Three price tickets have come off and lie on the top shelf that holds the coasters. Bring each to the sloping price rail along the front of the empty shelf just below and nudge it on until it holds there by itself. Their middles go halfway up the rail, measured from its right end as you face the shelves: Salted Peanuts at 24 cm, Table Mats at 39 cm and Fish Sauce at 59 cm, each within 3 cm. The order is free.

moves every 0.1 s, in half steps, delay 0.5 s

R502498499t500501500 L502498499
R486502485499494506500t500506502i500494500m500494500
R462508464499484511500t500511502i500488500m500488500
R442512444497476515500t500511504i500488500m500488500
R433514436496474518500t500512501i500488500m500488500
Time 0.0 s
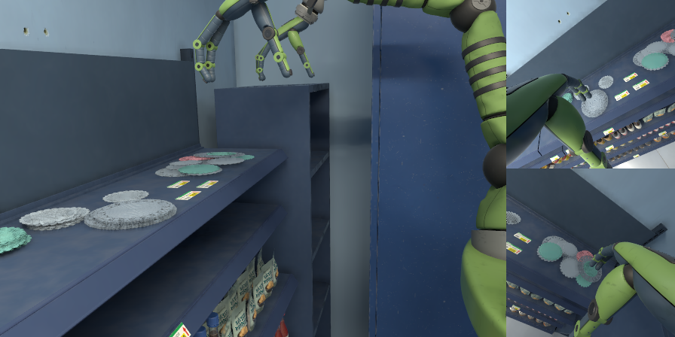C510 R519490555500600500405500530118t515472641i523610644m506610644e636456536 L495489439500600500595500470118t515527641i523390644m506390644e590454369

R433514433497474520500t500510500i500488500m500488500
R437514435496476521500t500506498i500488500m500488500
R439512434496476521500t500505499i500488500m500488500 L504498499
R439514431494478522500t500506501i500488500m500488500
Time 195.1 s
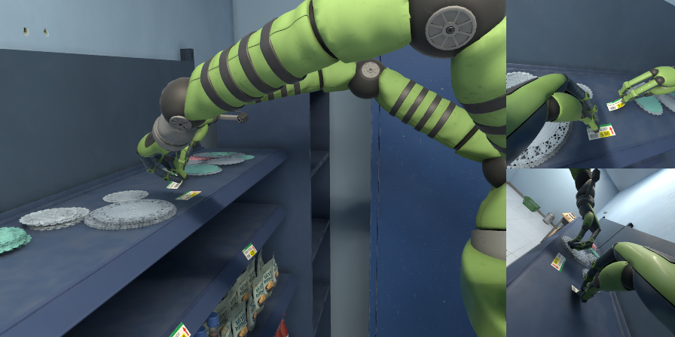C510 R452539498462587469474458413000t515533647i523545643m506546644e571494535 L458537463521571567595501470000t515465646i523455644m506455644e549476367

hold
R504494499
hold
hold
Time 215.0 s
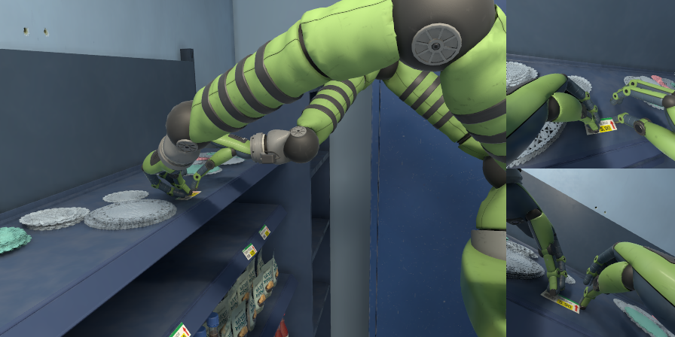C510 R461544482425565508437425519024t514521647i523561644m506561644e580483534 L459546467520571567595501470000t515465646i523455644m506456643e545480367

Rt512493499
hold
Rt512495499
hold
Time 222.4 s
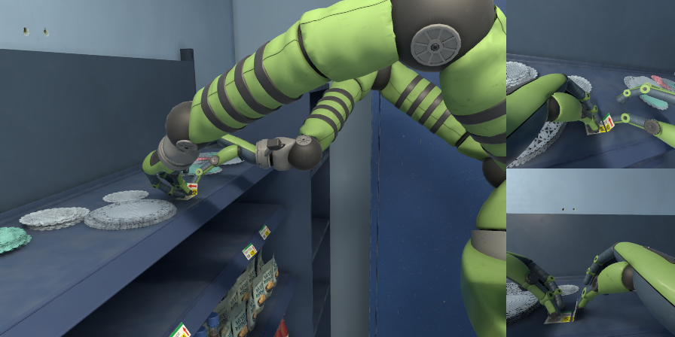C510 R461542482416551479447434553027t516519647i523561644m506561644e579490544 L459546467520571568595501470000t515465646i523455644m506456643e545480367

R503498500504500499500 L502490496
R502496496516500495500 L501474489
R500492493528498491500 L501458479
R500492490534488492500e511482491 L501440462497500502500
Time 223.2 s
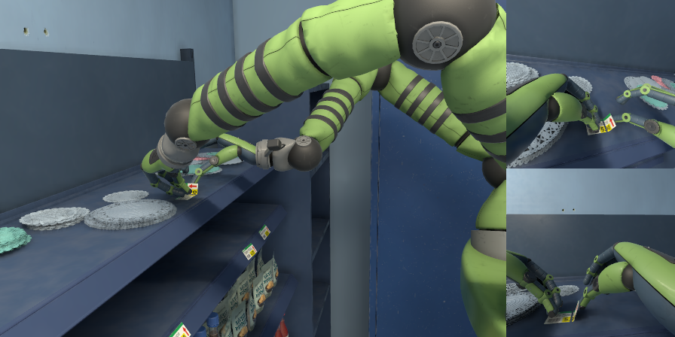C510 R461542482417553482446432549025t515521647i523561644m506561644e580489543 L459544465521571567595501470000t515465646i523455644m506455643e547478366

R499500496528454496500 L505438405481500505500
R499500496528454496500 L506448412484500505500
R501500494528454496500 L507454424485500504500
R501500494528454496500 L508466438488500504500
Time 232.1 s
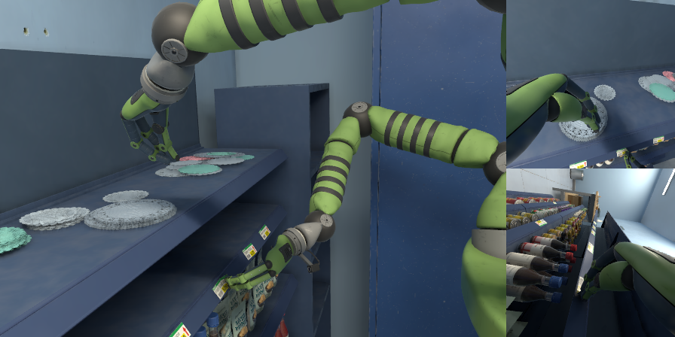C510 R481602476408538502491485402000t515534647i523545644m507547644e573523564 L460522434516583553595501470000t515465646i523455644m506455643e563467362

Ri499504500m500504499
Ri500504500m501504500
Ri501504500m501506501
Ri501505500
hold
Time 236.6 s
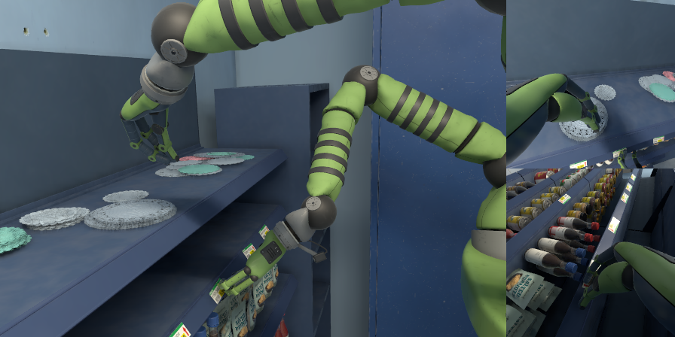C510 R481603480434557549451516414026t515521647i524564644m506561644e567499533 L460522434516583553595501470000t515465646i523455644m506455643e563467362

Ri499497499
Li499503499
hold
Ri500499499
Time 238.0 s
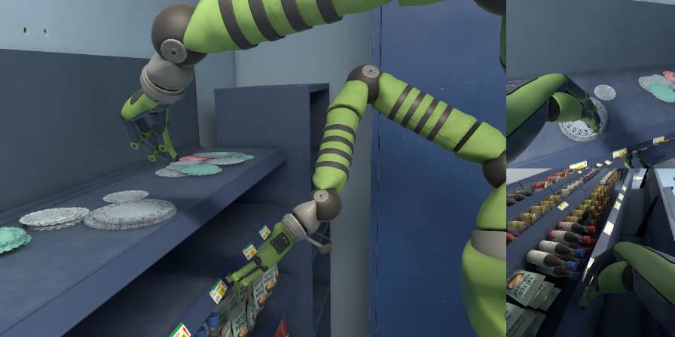C510 R483601479430558542456511411025t515521647i523561644m506561644e569499537 L460522434516583553595501470000t515465646i523455644m506455643e563467362

R489506496
R494502502
R503500513
R507500525m501501500
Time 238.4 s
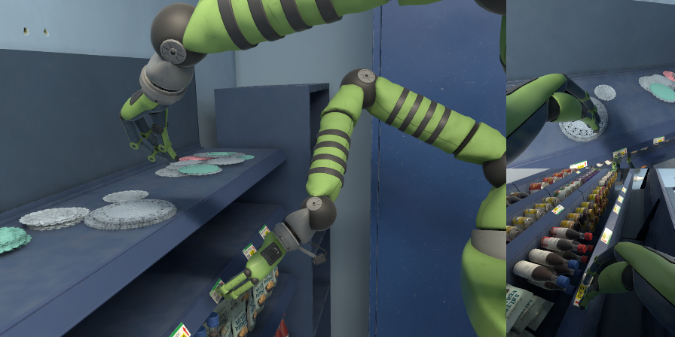C510 R478602468430558542456511411025t515521647i523561644m506561644e564502529 L459522434516583553595501470000t515465646i523455644m506455643e563467362

R511500537i500502501
R511500544m501501500
R513500546m500501500
R513500543e514500535
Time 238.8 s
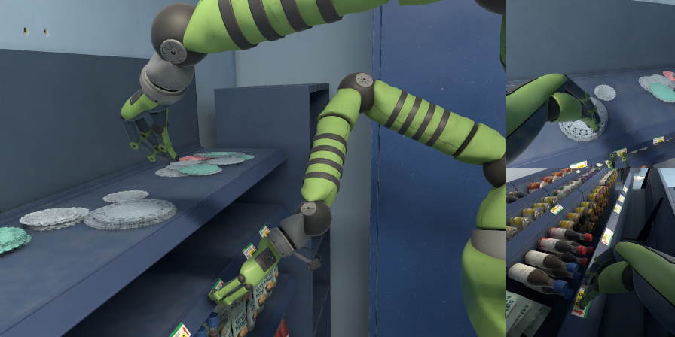C510 R476603467430558542456511411023t515521647i523559643m506560644e563503528 L460522434516583553595501470000t515465646i523455644m506455643e563467362

R512498536500500500500m499500500
R514496527498498501500i501502501
R523488517497494502500
R533480510495492504500
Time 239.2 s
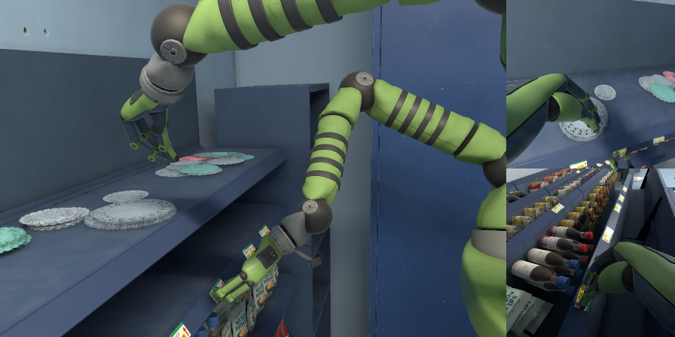C510 R478603471430558541456511411025t515521647i523560643m507561644e565502532 L460522434516583553595501470000t515465646i523455644m506455643e563467362

R531480504i500499500
hold
hold
hold
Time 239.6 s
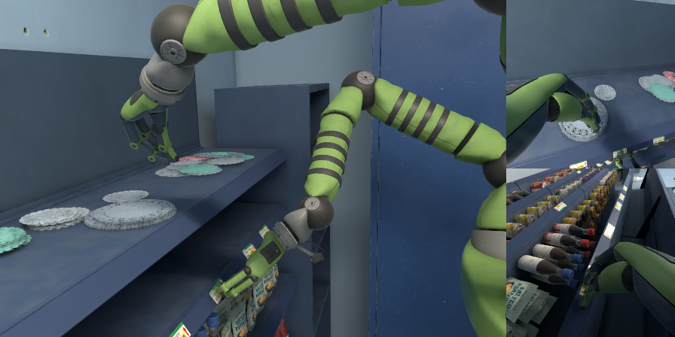C510 R479603476429558541457510410025t515521647i523562644m506561644e567502537 L459522434516583553595501470000t515465646i523455644m506455643e563467362

hold
R521488501496496501500t500494500i500505500m500505500 L515494493t500502501i500497500m500495501
R541480501493490500500t500489500i500511500m500511500 L528488484t499527503i503474504m501471505
R558474503490486503500t500484499i500516500m500516500 L539484475t499552498i504448503m501447503
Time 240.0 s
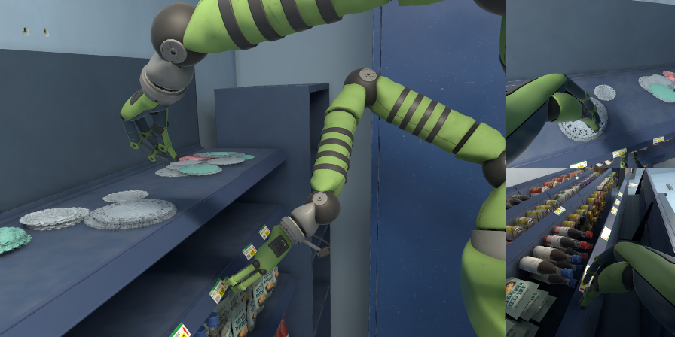C510 R483601477427558537460508409025t515521647i524561644m506561644e570500540 L460522434516583553595501470000t515465646i523455644m506455643e563467362

R565470503488484504500t500482498i500517500m500517500e540494562 L544482471t501555494i500445499m500447499
R567472501488482504500t500482497i500517500m500517500e543498565 L544482471t501537493i498466497
R565470503488482504500t500482497i500517500m500517500e544498564 L544482471t501519495i497482496m499482496
R564470501488482504500t500485500i500518500m500517500e546498560 L544480471
R562470502488484504500t501487500i500518499m500518500e546500556 L544482471
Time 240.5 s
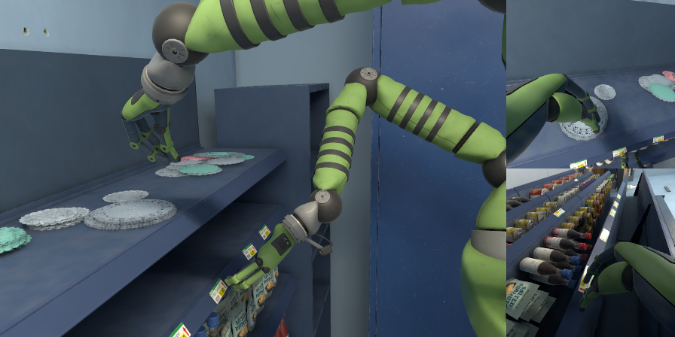C510 R486599477426558534462506408040t515513647i524569644m506569644e573498544 L461522433516583553595501470024t515478649i525440647m507438647e567466361

R547478502492488503500t500484497i500517499m500517500e535502542 L533486480m500499500
Rt500486496 L521492489
hold
hold
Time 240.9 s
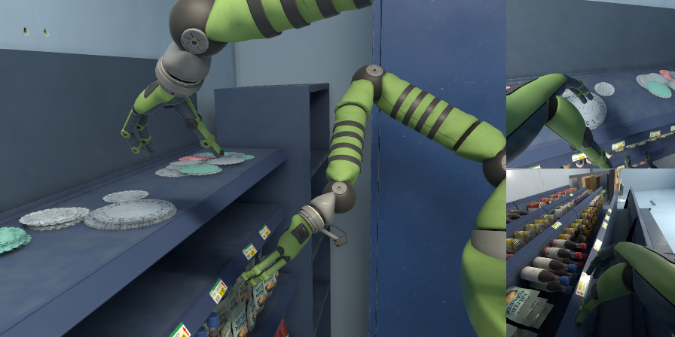C510 R496595476423559523471499404084t515491644i524591644m506591644e579498554 L468519428516583553595501470118t515526642i524393645m506392644e574463359

hold
hold
hold
hold
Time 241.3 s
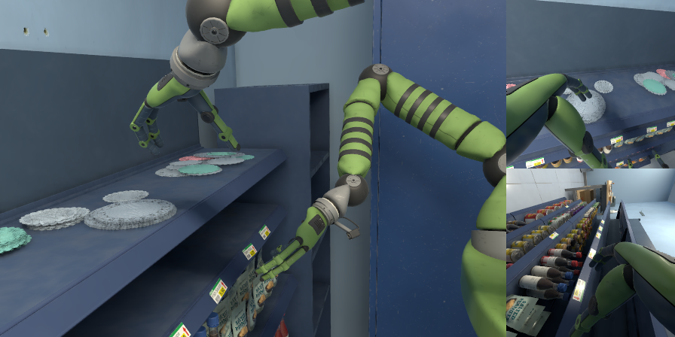C510 R502592476420558516477495403118t515475642i524610644m506610644e584498559 L472517425516583553595501470118t515528641i524390644m506389644e578461359

hold
hold
hold
hold
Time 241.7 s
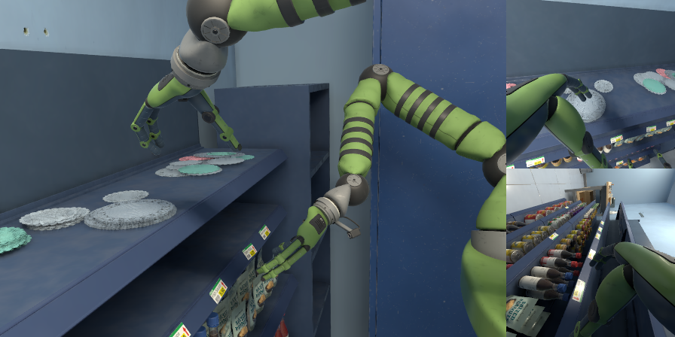C510 R503592476420558516477495403118t515472641i524611644m506610644e584498559 L472518425516583553595501470118t515528641i524390644m506389644e578461359

hold
hold
hold
hold
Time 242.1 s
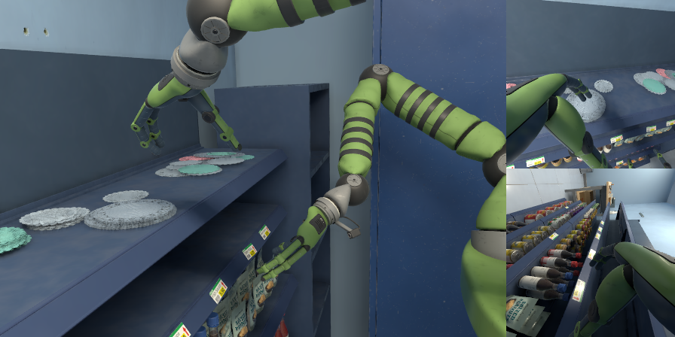C510 R503592476420558516477495403118t515472641i524611644m506610644e584498559 L472518425516583553595501470118t515528641i524390644m506389644e578461359

hold
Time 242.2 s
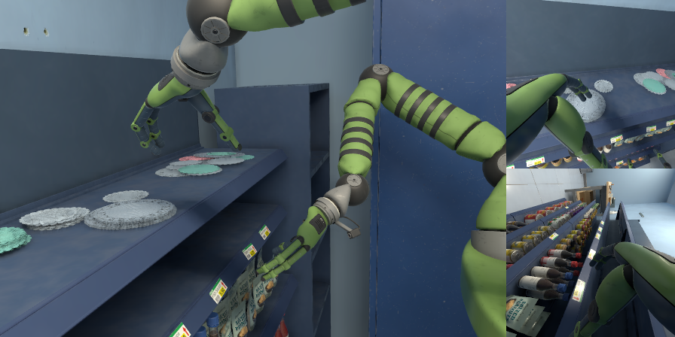C510 R503592476420558516477495403118t515472641i524611644m506610644e584498559 L472518425516583553595501470118t515528641i524390644m506389644e578461359

hold
hold
hold
hold
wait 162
done
